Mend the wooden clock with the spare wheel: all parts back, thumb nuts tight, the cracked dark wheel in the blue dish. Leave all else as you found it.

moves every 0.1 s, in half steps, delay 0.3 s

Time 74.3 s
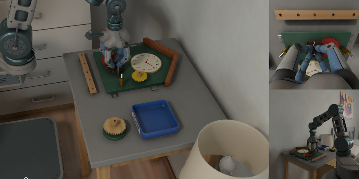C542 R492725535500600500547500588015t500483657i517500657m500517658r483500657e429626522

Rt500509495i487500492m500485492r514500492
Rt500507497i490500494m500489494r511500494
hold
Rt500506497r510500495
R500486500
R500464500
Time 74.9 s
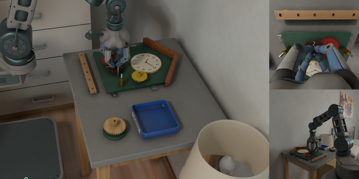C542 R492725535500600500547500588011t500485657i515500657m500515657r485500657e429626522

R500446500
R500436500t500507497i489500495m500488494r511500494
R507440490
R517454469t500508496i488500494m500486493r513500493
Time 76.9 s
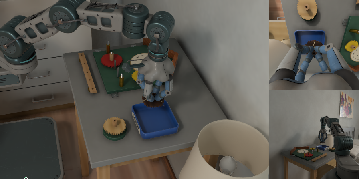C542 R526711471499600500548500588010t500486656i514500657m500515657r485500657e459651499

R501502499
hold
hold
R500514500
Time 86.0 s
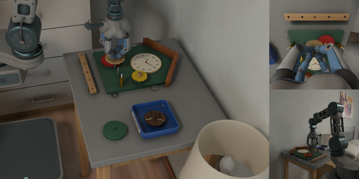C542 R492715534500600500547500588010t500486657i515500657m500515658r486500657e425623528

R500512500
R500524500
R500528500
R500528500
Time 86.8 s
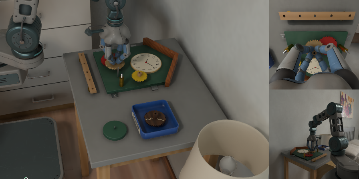C542 R492722535500600500547500588010t500486657i515500657m500515658r486500657e428624528

R500502500t500503499i497500498m500496498r503500498
R500498500t500499500i501500500m500501500r499500500
Rt500497500i503500500m500503500r497500500
Rt500495500i505500500m500505500r495500500
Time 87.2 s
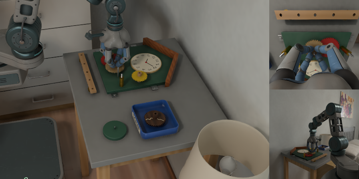C542 R492725534500600500547500588010t500486657i515500657m500515658r486500657e429624529

Rt500491500i509500500m500508500r492500500
Rt500493500i505500500m500506500r494500500
Rt500496500m500503500
R500488500t500495500i504500501m500504500r495500501
R500466500t500496500
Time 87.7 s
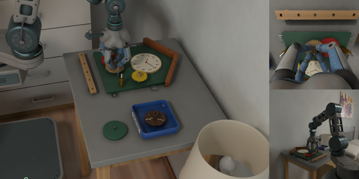C542 R492725534500600500547500588025t500478658i522500657m500522658r479500657e429624529

R508446494i504500500r496500500
R526438483i502500500r498500500
R549450467
R571476451
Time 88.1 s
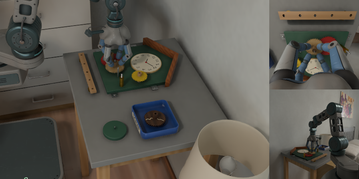C542 R492720534500600500547500588035t500473658i526500658m500526658r474500658e428624528

R581496444
R580504445
R562508456
R538518473
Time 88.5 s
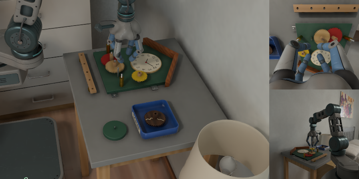C542 R504712527500600500547500588036t500472658i527500657m500527658r473500658e433625527

R519520488
hold
R501502499
hold
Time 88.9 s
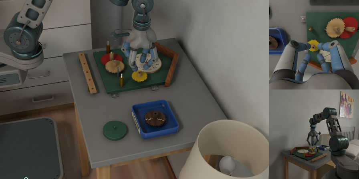C542 R514714519499600501547500588036t500472658i527500657m500527658r473500658e445631524

R500500500
R500502500t500505500i495500500m500495500r505500500
R500518500t500503499i495500498m500494498r505500498
R500536500t500504500i496500500m500496500r504500500
R500538500t500503499i495500498m500495498r505500498
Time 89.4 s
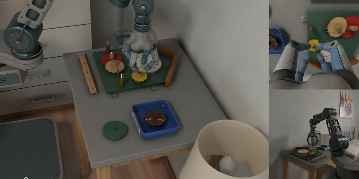C542 R515715519500600500547500588036t500472658i527500657m500527658r473500658e446631524

R500530500t500504501i497500501m500496501r503500501
R500518500t500504501i497500501m500496501r503500501
R500510500t500504500i497500501m500497501r503500501
R500502500t500506500i496500500m500495500r504500500
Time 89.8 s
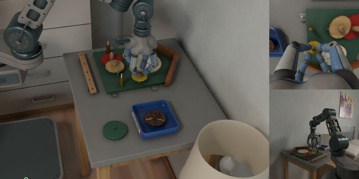C542 R516721519500600500547500588026t500477657i522500657m500522657r478500657e447632524

Rt500506500i495500500m500494500r505500500
Rt500505500i495500500m500494500r505500500
Rt500500499i495500500m500499499r505500500
Rt500504498i497500498m500495497r503500498
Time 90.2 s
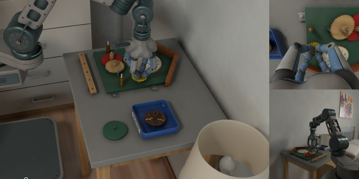C542 R515724519500600500547500588016t500482658i518500657m500517658r482500657e448633524

Rt500508496i492500495m500489494r508500495
Rt500512495i487500492m500483492r514500492
Ri485500492m500482491r515500492
Rt500511495
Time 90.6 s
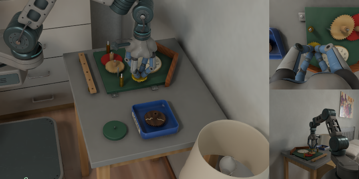C542 R516723519500600500547500588013t500484658i516500658m500516658r484500658e448633524

Ri486500493
hold
R500488500
R500470500
R497448500
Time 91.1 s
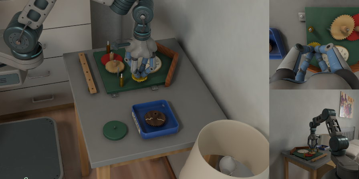C542 R516723519500600500547500588010t500486658i515500657m500515658r485500657e448633524

R490430502
R469432507
R438454514
R420478519
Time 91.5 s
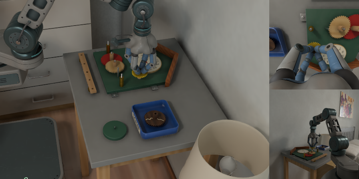C542 R516719519500600500548500588010t500486658i515500657m500515658r485500657e446632524

R420494519
R437506516
R464518510
R485520505
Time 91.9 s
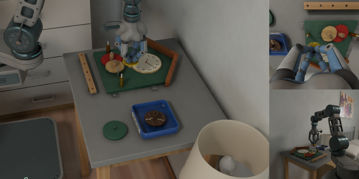C542 R504707521501600500547500588010t500486658i515500657m500515658r485500657e434626525

hold
hold
hold
R500502500
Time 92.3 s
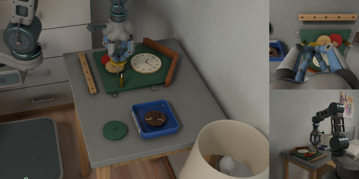C542 R495710523500600500547500588010t500486658i515500657m500515658r485500657e426624525

R500504500
R500506500
R500508500
R500508500
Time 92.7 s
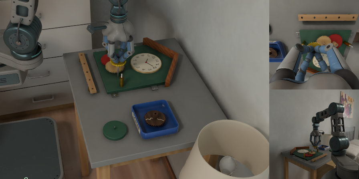C542 R495710523500600500548500588010t500486658i515500657m500515658r485500657e426624525

R500508500
R500508500
R500510500
R500508500
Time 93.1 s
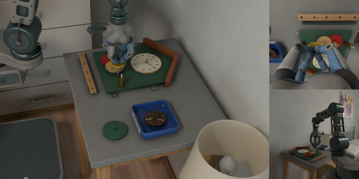C542 R495712523500600500547500588010t500486658i515500657m500515658r485500657e427624525

hold
hold
hold
R500512500
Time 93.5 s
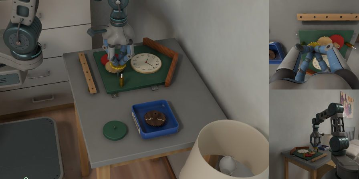C542 R495714523500600500547500588010t500486658i515500657m500515658r485500657e427624525

R500524500
R500530500
R499528499
R499528499
R500526500
